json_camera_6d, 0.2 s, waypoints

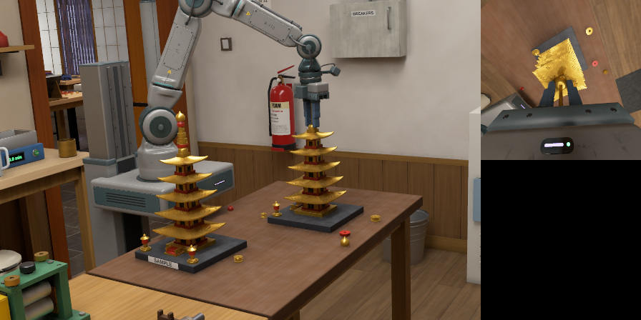R 213 -111 1933, 6 97 22, 52 16 -84, 24. Base. Camera 631, -6 -97 -22
{"arm": {"position": [0.213, -0.111, 1.933], "rotation": [0.850, -0.169, 0.499, 0.523, 0.158, -0.838], "gripper": 0.024}, "base": [0.000, 0.000, 0.000]}

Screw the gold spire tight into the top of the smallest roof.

{"arm": {"position": [0.214, -0.110, 1.932], "rotation": [0.873, -0.162, 0.459, 0.482, 0.157, -0.862], "gripper": 0.000}, "base": [0.000, 0.000, 0.000]}
